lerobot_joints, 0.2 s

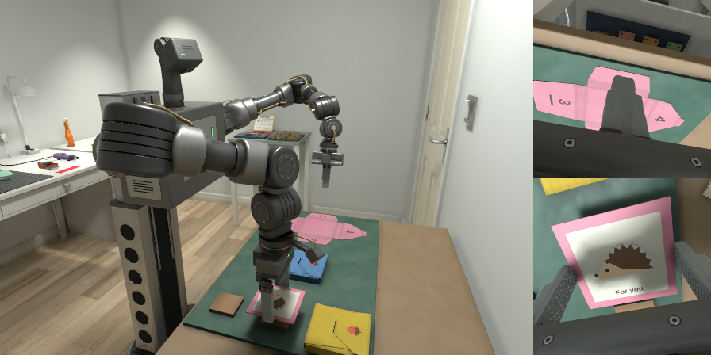R joints 112 44 -122 109 -70 10 -28, 498 -338 68, 0 0 -100, 0 -100 0, 99. L joints 116 46 -120 113 -60 19 67, 490 273 109, -1 -25 -97, 100 -1 0, 0. Torso joints 644. Base. Camera 673 -869 521, -33 89 -32, 94 34 -1
{"right_j1.pos": 112.4, "right_j2.pos": 44.1, "right_j3.pos": -121.7, "right_j4.pos": 108.9, "right_j5.pos": -70.1, "right_j6.pos": 10.1, "right_j7.pos": -28.1, "right_grip.pos": 90, "left_j1.pos": 116.3, "left_j2.pos": 46.2, "left_j3.pos": -119.6, "left_j4.pos": 112.7, "left_j5.pos": -60.4, "left_j6.pos": 19.1, "left_j7.pos": 67.1, "left_grip.pos": 0, "t1.pos": 643.5, "forward.pos": 0.0, "left.pos": 0.0, "turn_left.pos": 0.0}

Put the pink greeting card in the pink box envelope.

{"right_j1.pos": 111.7, "right_j2.pos": 40.8, "right_j3.pos": -119.8, "right_j4.pos": 110.0, "right_j5.pos": -70.2, "right_j6.pos": 10.2, "right_j7.pos": -23.5, "right_grip.pos": 87, "left_j1.pos": 116.3, "left_j2.pos": 46.3, "left_j3.pos": -119.6, "left_j4.pos": 112.6, "left_j5.pos": -60.4, "left_j6.pos": 19.1, "left_j7.pos": 66.9, "left_grip.pos": 0, "t1.pos": 643.5, "forward.pos": 0.0, "left.pos": 0.0, "turn_left.pos": 0.0}
